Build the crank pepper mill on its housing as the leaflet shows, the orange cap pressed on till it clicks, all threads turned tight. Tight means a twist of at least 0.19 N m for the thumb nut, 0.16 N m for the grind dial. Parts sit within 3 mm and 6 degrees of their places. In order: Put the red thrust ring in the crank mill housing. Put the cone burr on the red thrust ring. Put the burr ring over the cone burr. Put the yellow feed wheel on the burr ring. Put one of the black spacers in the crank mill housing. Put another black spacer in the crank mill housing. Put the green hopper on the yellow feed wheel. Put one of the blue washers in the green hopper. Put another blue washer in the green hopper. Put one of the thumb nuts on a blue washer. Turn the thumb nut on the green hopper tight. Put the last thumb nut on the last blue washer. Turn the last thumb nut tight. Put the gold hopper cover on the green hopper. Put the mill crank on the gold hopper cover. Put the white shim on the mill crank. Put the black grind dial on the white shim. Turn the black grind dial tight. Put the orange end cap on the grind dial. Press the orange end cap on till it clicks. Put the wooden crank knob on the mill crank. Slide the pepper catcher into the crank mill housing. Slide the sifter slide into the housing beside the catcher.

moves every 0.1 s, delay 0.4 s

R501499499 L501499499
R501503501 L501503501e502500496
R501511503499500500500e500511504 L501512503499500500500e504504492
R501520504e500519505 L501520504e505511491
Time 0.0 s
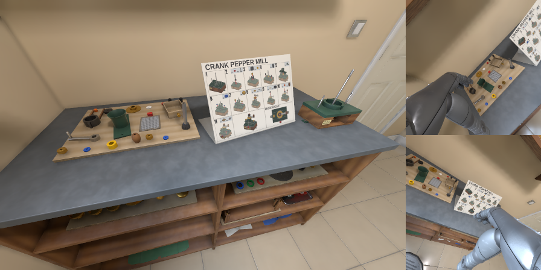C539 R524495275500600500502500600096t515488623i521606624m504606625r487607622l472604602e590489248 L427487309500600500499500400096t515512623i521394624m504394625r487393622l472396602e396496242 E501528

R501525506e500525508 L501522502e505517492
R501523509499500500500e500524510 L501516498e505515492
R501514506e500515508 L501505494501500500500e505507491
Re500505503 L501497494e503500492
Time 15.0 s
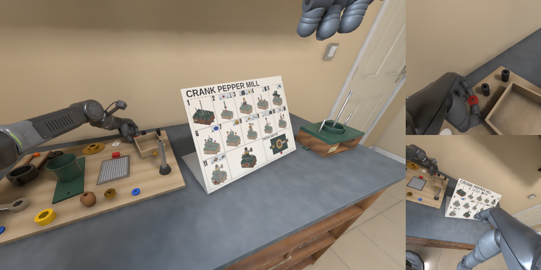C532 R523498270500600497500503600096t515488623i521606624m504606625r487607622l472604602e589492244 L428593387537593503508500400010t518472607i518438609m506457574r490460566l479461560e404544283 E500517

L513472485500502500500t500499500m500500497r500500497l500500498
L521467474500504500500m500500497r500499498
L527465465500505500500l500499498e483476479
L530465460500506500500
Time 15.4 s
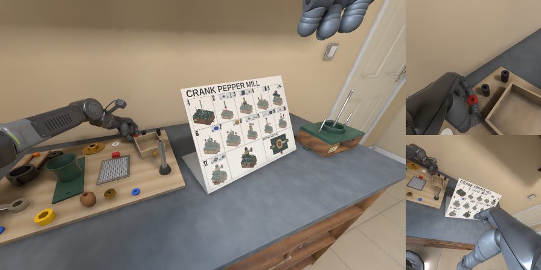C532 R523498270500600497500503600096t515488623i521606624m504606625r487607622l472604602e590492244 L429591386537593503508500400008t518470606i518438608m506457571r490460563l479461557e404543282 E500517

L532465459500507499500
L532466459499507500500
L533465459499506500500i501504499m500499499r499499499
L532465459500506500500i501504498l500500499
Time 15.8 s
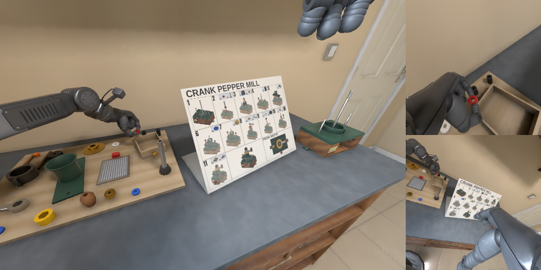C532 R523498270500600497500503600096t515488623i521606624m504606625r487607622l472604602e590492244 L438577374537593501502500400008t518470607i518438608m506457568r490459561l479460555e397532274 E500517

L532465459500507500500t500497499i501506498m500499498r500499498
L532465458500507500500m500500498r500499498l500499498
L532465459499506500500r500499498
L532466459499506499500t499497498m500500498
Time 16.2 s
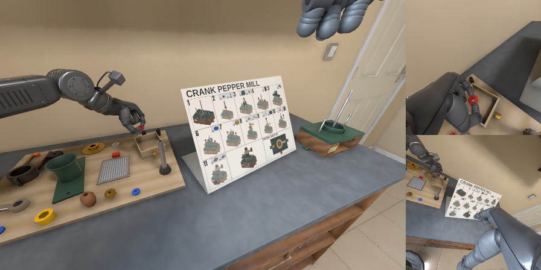C532 R523498270500600497500503600096t515488623i521606624m504606625r487607622l472604602e590492244 L449565360537593498495500400009t518470607i518438608m506456568r490459560l479460555e394525267 E500517

L533465459499507500500
L532466459500507500500
L531466460500506500500
L528470464500506500500
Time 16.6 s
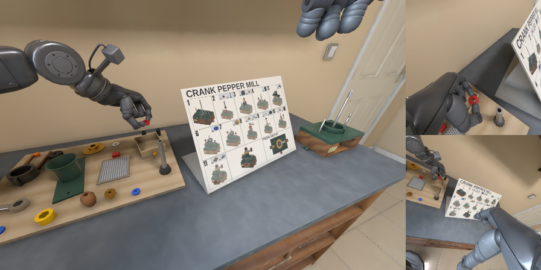C532 R523498270500600497500503600096t515488623i521606624m504606625r487607622l472604602e590492244 L461552344537593495487500401009t518470607i518438608m506456566r490458558l478459553e393518260 E500517

L523475470500505500500
L516483480
L508491490t499499499i500504498m500500501
L502497497499501500500m500500502r500501501l501501501
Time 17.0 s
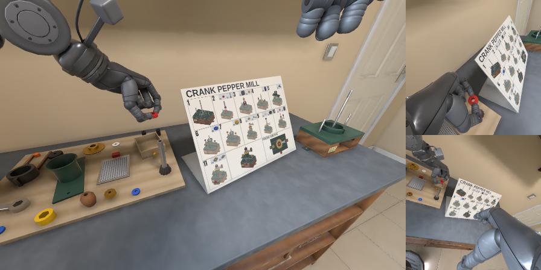C532 R523498270500600497500503600096t515488623i521606624m504606625r487607622l472604602e589492245 L475538326536593492477500403009t518470607i518438609m506456564r490458558l478459552e395509253 E500517

Li501504498m500500503r500501502l501501502
hold
hold
hold
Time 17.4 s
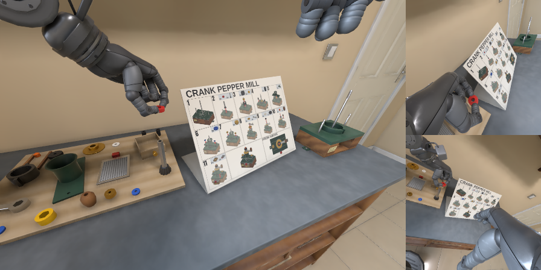C532 R523498270500600497500503600096t515488623i521606624m504606625r487607622l472604602e589492245 L479534321536593490475500403009t518470607i518438609m506456565r490458558l478459553e396507252 E500517

B500499500
B501496501
B502490502
B503483504
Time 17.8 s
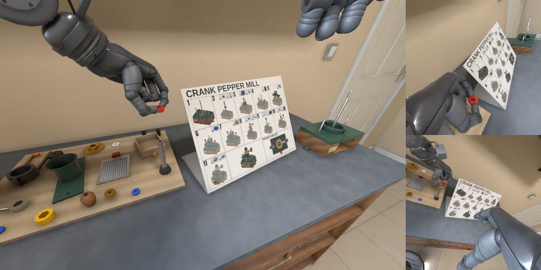C532 R523498270500600497500503600096t515488623i521606624m504606625r487607622l472604602e589492245 L479534321536593490474499403009t518470607i518438609m506456567r490459560l479460554e396507252 E500517

B504477505
B506472507
B507467508
B508461509
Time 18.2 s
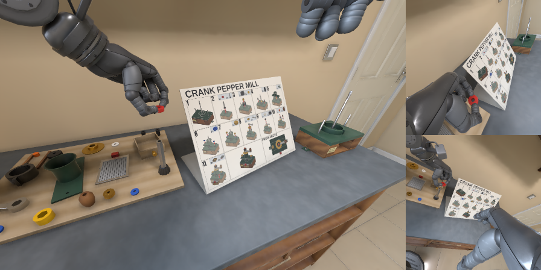C532 R523498270500600497500503600096t515488623i521606624m504606625r487607622l472604602e590492244 L479534321536593490474500403009t518470607i518438609m506456567r490459560l479460554e397507252 E500517

B508456510
B509451512
B510447513
B512442514
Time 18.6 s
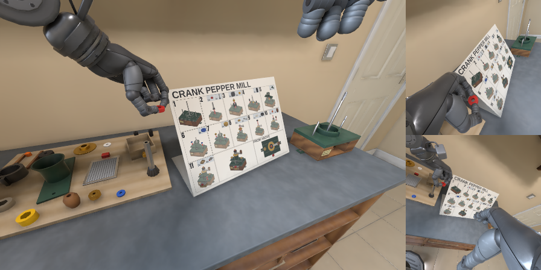C532 R523498270500600497500503600096t515488623i521606624m504606625r487607622l472604602e590492245 L479534321536593490474500403009t518470607i518438609m506456567r490459560l479460554e397507252 E500517

B513438514
B513435515
B514432516
B514430517
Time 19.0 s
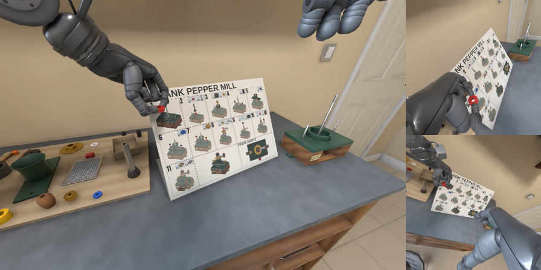C531 R523498270500600497500503600096t515488623i521606624m504606625r487607622l472604602e590492245 L479534321536593490474500403009t518470607i518438609m506456567r490459560l479460554e397507252 E500517

B515427518
B515425518
B516424518
L502499499 B516423518
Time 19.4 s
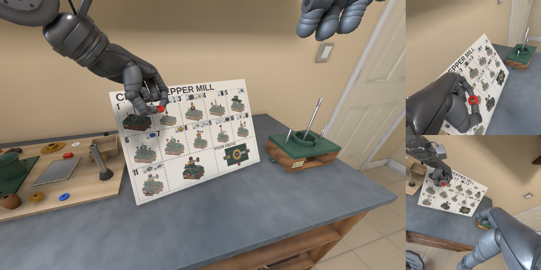C532 R523498270500600497500503600096t515488623i521606624m504606625r487607622l472604602e590492245 L479534322536593490474500403009t518470607i518438609m506456567r490459560l479460554e397507252 E500517

B516423518
B516422518
B516423518
B515424518
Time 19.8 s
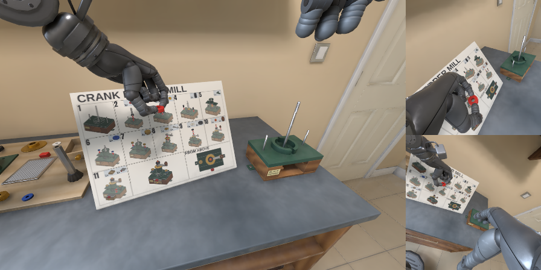C532 R523498270500600497500503600096t515488623i521606624m504606625r487607622l472604602e586492243 L479534322536593490474500403009t518470607i518438609m506456567r490459560l479460554e393507252 E500517

B515426518
B515428517
B514431517
B513433516
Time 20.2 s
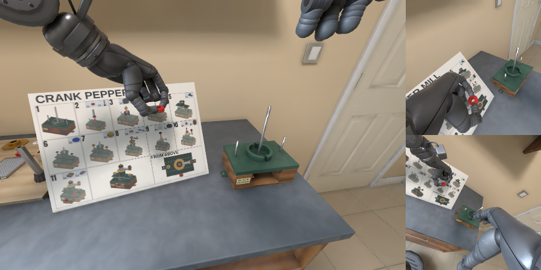C532 R523498270500600497500503600096t515488623i521606624m504606625r487607622l472604602e589492245 L479534321536593490474499403009t518470607i518438609m506456567r490459560l479460554e396507252 E500517

B513436515
B513439514
B512444513
B510448513
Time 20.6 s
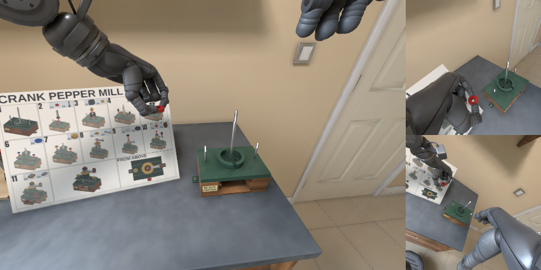C532 R523498270500600497500503600096t515488623i521606624m504606625r487607622l472604602e586492243 L479534321536593490474499403009t518470607i518438609m506456567r490459560l479460554e393507252 E500517

B509452512
B508456510
B508461509
B507468507
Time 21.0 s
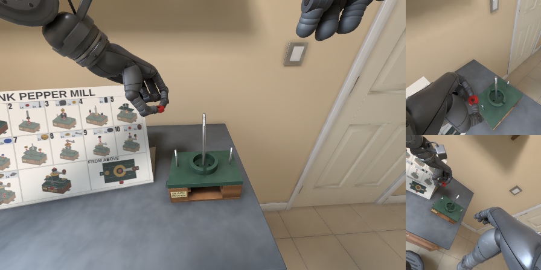C532 R523498270500600497500503600096t515488623i521606624m504606625r487607622l472604602e589492244 L479534321536593490474499403009t518470607i518438609m506456567r490459560l479460554e396507252 E500517

B505473506
B504479505
B503484504
B502491502
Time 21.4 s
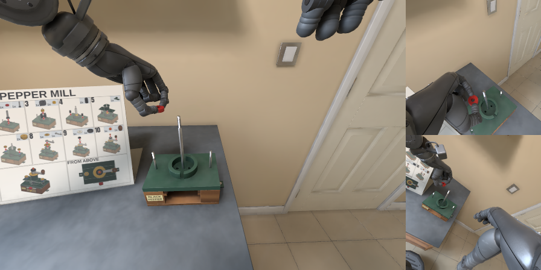C532 R523498270500600497500503600096t515488623i521606624m504606625r487607622l472604602e587492244 L479533321536593490474500403009t518470607i518438609m506456567r490459560l479460554e394507252 E500517

hold
hold
hold
L501502501501500498500
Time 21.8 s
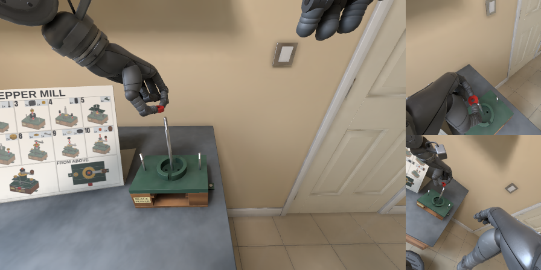C532 R523498270500600497500503600096t515488623i521606624m504606625r487607622l472604602e589492244 L479534321536593490474499403009t518470607i518438609m506456567r490459560l479460554e396507252 E500517

L504505503501499497500
L505507503501499497500
L504505503501499498500
hold
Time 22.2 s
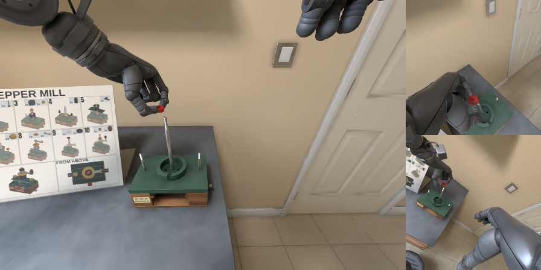C532 R523498270500600497500503600096t515488623i521606624m504606625r487607622l472604602e590492245 L479534321536593490474500403009t518470607i518438609m506456567r490459560l479460554e397507252 E500517

hold
hold
L501499498
L502501499
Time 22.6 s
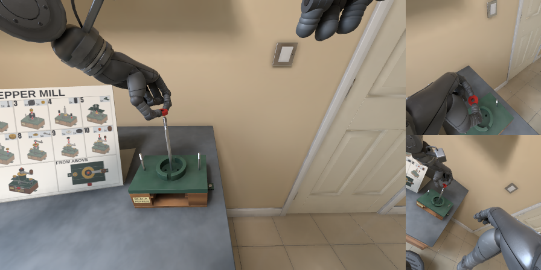C532 R523498270500600497500503600096t515488623i521606624m504606625r487607622l472604602e589492244 L480536323540591492475502403009t518470607i518438609m506456567r490459560l479460554e396508252 E500517

L502503499500500499500
L502504499
L501503499
L500502499
L500502499
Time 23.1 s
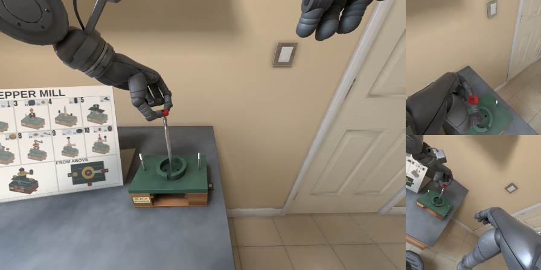C532 R523498270500600497500503600096t515488623i521606624m504606625r487607622l472604602e589492245 L481537323540591492475502403009t518470607i518438609m506456567r490459560l479460554e396508253 E500517

L500503499
L501504499
hold
hold
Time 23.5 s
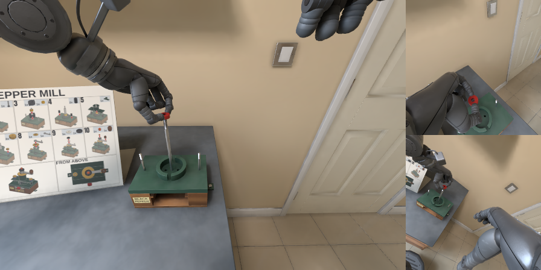C532 R523498270500600497500503600096t515488623i521606624m504606625r487607622l472604602e589492245 L481538323541591492475502403009t518470607i518438609m506456567r490459560l479460554e395509253 E500517

L500499499
hold
hold
hold
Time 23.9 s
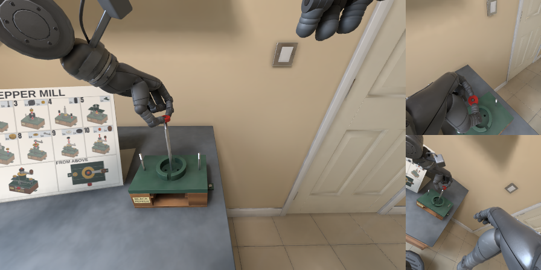C532 R523498270500600497500503600096t515488623i521606624m504606625r487607622l472604602e589492245 L481540323541591492475502403009t518470607i518438609m506456567r490459560l479460554e395509253 E500517

L500508499
L500519499
L500531499
L501537499
L501540498
L501540498
L500539499t501499500m500501501r500500501
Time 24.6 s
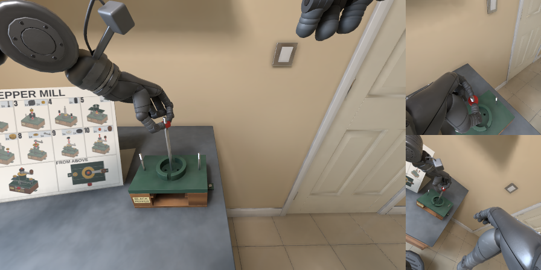C532 R523498270500600497500503600096t515488623i521606624m504606625r487607622l472604602e589492245 L481547323541591492475502403009t518470607i518438609m506456567r490459560l479460554e394510253 E500517

L500536499
L500530499
L501521499
L501511499
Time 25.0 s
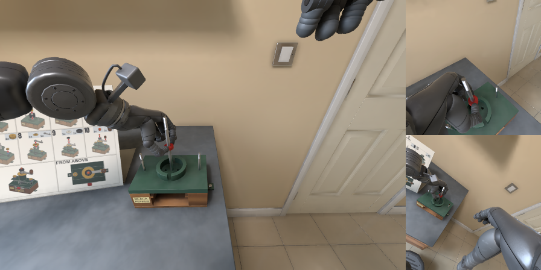C532 R523498270500600497500503600096t515488623i521606624m504606625r487607622l472604602e589492245 L481563323541591491475502403009t518470607i518438609m506456567r490459560l479460554e392513255 E500517

hold
hold
hold
Li500502499
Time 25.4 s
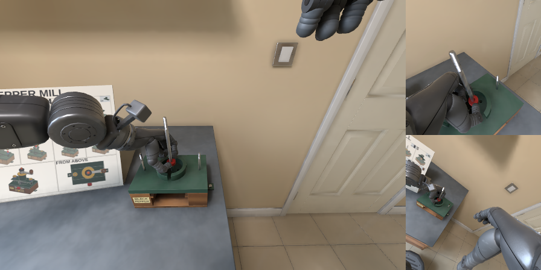C532 R523498270500600497500503600096t515488623i521606624m504606625r487607622l472604602e589492244 L481572323541591491475502403009t519471607i518438608m506456568r490459561l479460555e393515256 E500517

Lt499500500i500501500
Lt500501500i500499500
Lt500502500i500498500
Lt500503500i500497499
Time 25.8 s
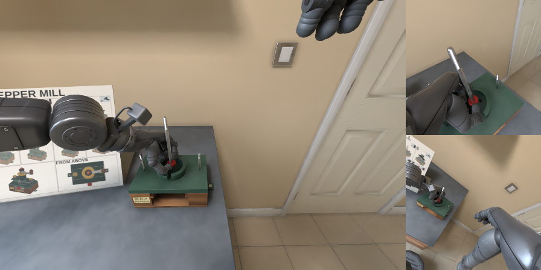C532 R523498270500600497500503600096t515488623i521606624m504606625r487607622l472604602e589492244 L481573323541591491475502403009t519471607i518438608m506456568r490459561l479460555e393515257 E500517

Lt500503500i500497500
Lt499505500i499494500m500500502r500500502l500500502
Lt499503499i499495500m500500504
Lm500500505l500500503
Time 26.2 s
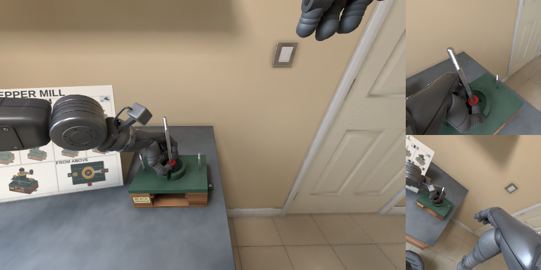C532 R523498270500600497500503600096t515488623i521606624m504606625r487607622l472604602e589492244 L481573323541591492475502403011t519472607i518436609m506456568r490459561l479460555e393515257 E500517

Lt499500499r500500502
L496495500m500500502r500500502
L489489502r500500502l500500501
L480485504m500500501
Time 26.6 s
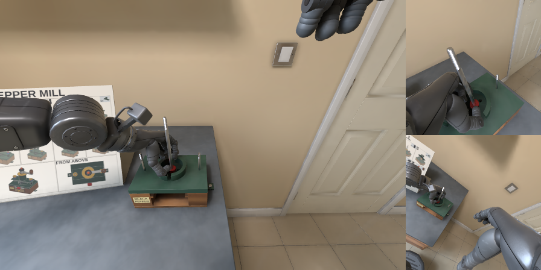C532 R523498270500600497500503600096t515488623i521606624m504606625r487607622l472604602e589492244 L481573323541591492475502403018t518477607i517430608m506457572r490459562l478460557e393515257 E500517

L472486506r500501501l500501501
L474491506r500501501
L485495503
L496498500l501500501
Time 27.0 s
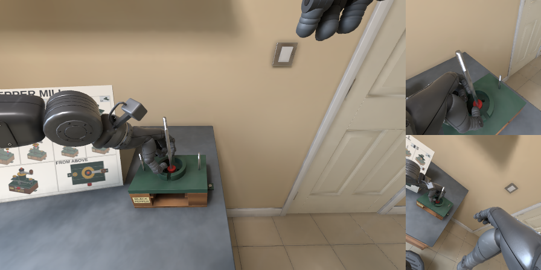C532 R523498270500600497500503600096t515488623i521606624m504606625r487607622l472604602e589492244 L477569324541591492475502403018t517477606i517430608m506457574r490459565l478460558e390516255 E500517

hold
hold
hold
L501499499
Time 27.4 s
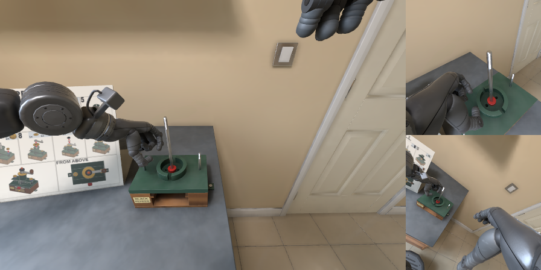C532 R523498270500600497500503600096t515488623i521606624m504606625r487607622l472604602e590492244 L470567326541591492475502403018t517477606i517430608m506457574r490460566l478461559e386519253 E500517

hold
L502500500
hold
hold
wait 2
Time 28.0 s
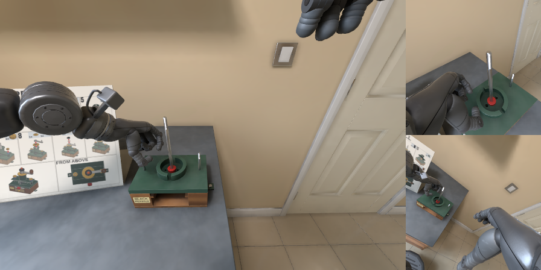C532 R523498270500600497500503600096t515488623i521606624m504606625r487607622l472604602e590492245 L470567326541591492475502403018t517477606i517430608m506457574r490460566l479461560e386519253 E500517

Lt501502504i499496505
Lt501511513i498486514
Lt502524517i498473516
Lt498531512i500470509
Lt499524505i501481502
Lt498512500i501492499
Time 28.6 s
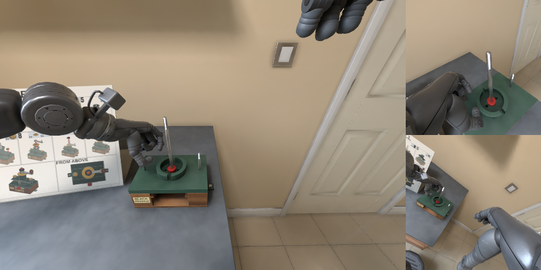C532 R523498270500600497500503600096t515488623i521606624m504606625r487607622l472604602e589492244 L470568326541591492475502403021t517478609i516427611m506457574r490460566l479461560e386519253 E500517

Lt498505499
hold
L500496499t499497501i500502501
L496486499500498500500t500490501i500508501
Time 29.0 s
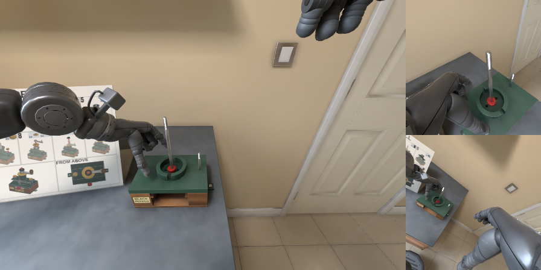C532 R523498270500600497500503600096t515488623i521606624m504606625r487607622l472604602e589492244 L470568326541591492475502403069t517510624i515395624m506457574r490460566l479461560e386519253 E500517

L490474499500496500500t500488501i500511501
L476465499500492500500t500489500i500512500e491499484
L463461500500488499500t499489500i499513500
L454461501500485499500t500488500i500514500
L452461501500484499500t500487500i500514500
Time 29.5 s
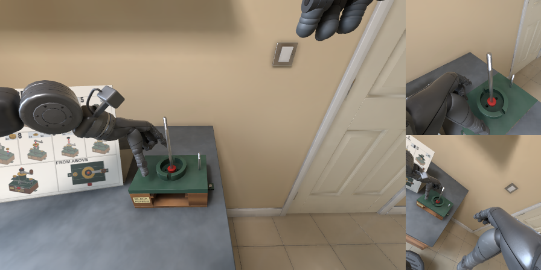C532 R523498270500600497500503600096t515488623i521606624m504606625r487607622l472604602e589492244 L469565326541591492477502403062t515505625i516400625m506457574r490460566l479461560e386518251 E500517

L452461500500484499500t500488500i500513500
L452461500500483499500t500490500i500512500
L452461501500483499500t500491500i500509500
L452464501499483500500t500491500i500504500
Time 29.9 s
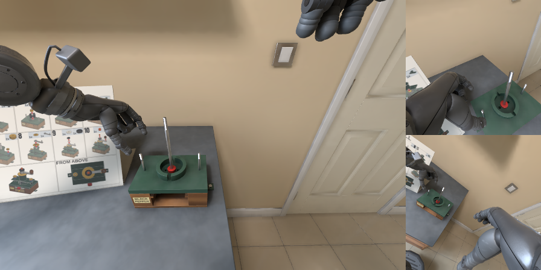C531 R523498270500600497500503600096t515488623i521606624m504606625r487607622l472604602e590492245 L455550327543590499493502400039t515491625i515417625m506457574r490460566l479461560e381519242 E500517

L449469501500482499500t500501500
L446474500500481499500t500496499i500507499m500500498r500500499l500500498
L443483500500481499500t500500499i500499500m500499500r500500501l500501500
L442489501500480500500t500494499i500503499m500500499r500500499l500500499e494507491
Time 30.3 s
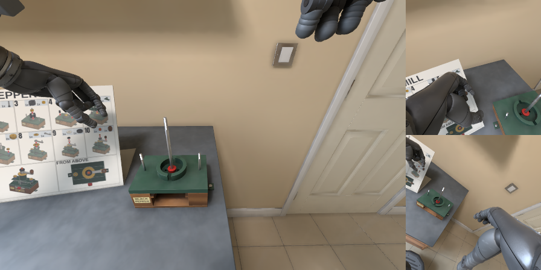C531 R523499270500600497500503600096t515488623i521606624m504606625r487607622l472604602e590492245 L435535328544589509516502401020t515479625i515431625m506457574r490460566l479461560e379518235 E500517

L441495501500479500500t500499500i500499500m500500501r500500501l500500501
L441497501501479499500t500499500i500502500
L441498501501479499500t500496499i500505499m500500498r500500498l500500498
L441499501501479499500i500506499m500500497r500500497l501500497
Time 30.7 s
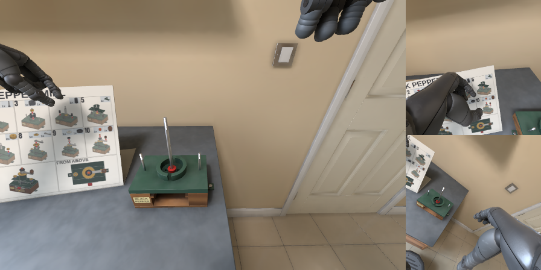C531 R523499271500600497500503600096t515488623i521606624m504606625r487607622l472604602e590492245 L416527329542589519538501407016t515476624i515434625m506457573r490460565l479461559e377519231 E500517

L441499501501479500500t500500501i499498501m500500501r500500501l500500501
L441499501501479500500t500500501i500499501m500500502r500500502l500500502
L441499501501479500500t500503501i500496501
L441499501501479500500i500498500
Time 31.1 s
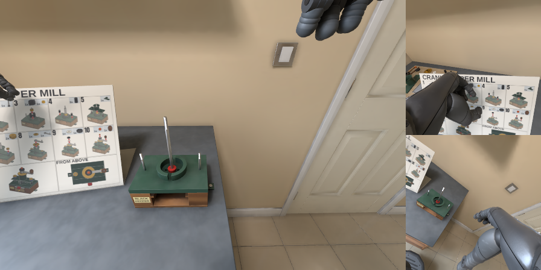C532 R523498270500600497500503600096t515488623i521606624m504606625r487607622l472604602e590492245 L392525330537588530562501422013t515473624i516434625m506457573r490460566l479461559e375522228 E500517

L441499501502479500500m500500501
L442498502502479500500
L442498502501479500500
L442499502501479500500
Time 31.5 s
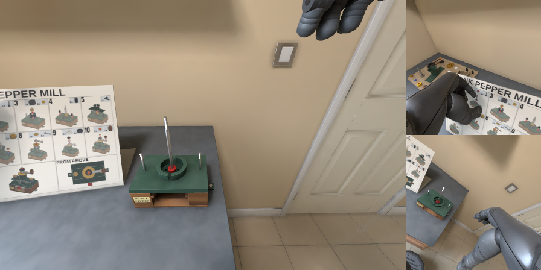C532 R523498270500600497500503600096t515488623i521606624m504606625r487607622l472604602e590492245 L367526331528587541582501443012t515472624i516435625m506457574r490460566l478461560e375522227 E500517

L443504502501480500500
L445511502502480500500
L455526502502483500500
L467541501501488500500
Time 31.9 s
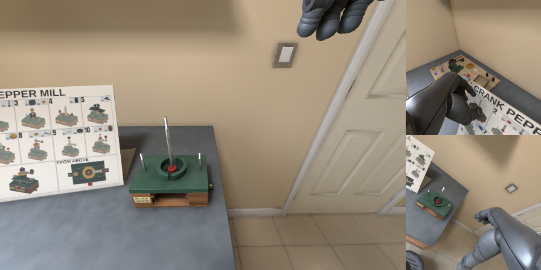C532 R523498270500600497500503600096t515488623i521606624m504606625r487607622l472604602e590492245 L343526332516586548595501468014t515474624i515433625m506457574r490460566l478461560e377520232 E500517

L483552500500494500500
L494554499
L501545499
L502533499
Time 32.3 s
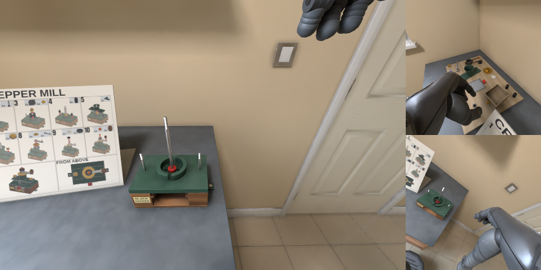C532 R524498270500600497500503600096t515488623i521606624m504606625r487607622l472604602e590492245 L321531334503585552600500494014t515474624i515433625m506457574r490460566l478461560e380520242 E500517

L502518500
L502506499
L502499499
hold
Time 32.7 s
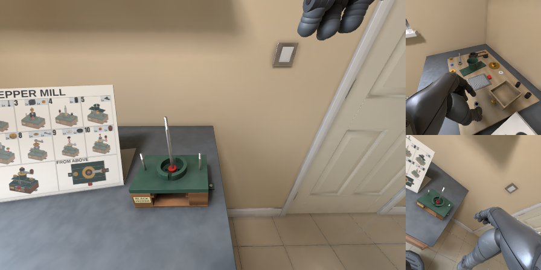C532 R524498270500600497500503600096t515488623i521606624m504606625r487607622l472604602e590492244 L316551334501585552600500499014t515474624i515433625m506457574r490460566l478461560e374529238 E500517

hold
hold
hold
L501497499
